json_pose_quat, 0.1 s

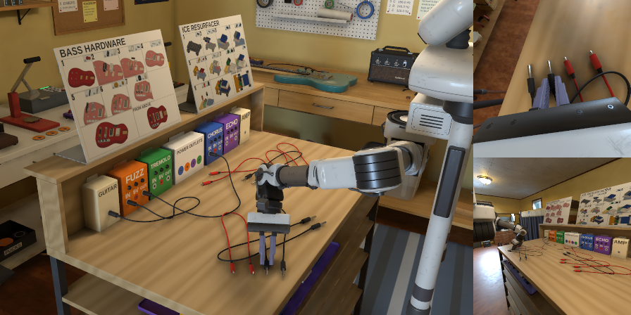R 486 337 866, -27 56 -79, 90 44 0, 12. Base. Camera 67 1304 1600, 43 -81 -39, -87 -48 3
{"arm": {"position": [0.486, 0.337, 0.866], "rotation": [0.277, -0.501, -0.801, -0.174], "gripper": 0.012}, "base": [0.000, 0.000, 0.000]}

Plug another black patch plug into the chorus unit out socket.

{"arm": {"position": [0.487, 0.337, 0.878], "rotation": [0.275, -0.502, -0.801, -0.175], "gripper": 0.000}}
